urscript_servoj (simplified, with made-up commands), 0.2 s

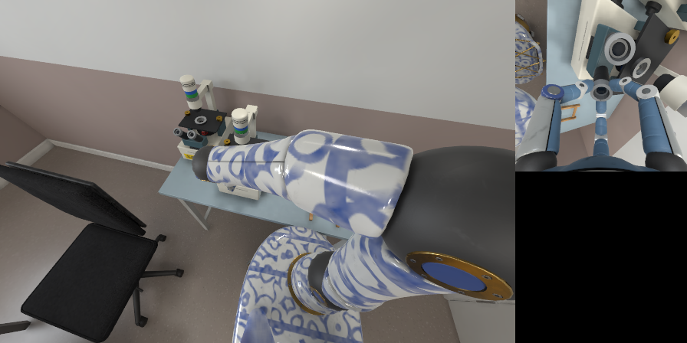R joints -49 1 16 125 -38 50 103, 320 283 223, 50 -4 -87, 84 -23 49, 26, tips 0 -20 145, 18 11 145, -19 11 145. Torso joints 465. Base. Camera 10 164 717, 55 11 -83, 19 -98 0
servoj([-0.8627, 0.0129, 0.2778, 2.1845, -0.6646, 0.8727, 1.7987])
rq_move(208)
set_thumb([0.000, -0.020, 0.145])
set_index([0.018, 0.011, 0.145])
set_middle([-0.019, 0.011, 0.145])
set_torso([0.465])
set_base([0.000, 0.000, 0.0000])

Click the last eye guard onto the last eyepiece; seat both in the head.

servoj([-0.8632, 0.0159, 0.2783, 2.1820, -0.6648, 0.8752, 1.7995])
rq_move(204)
set_thumb([0.000, -0.021, 0.145])
set_index([0.019, 0.012, 0.146])
set_middle([-0.021, 0.011, 0.146])
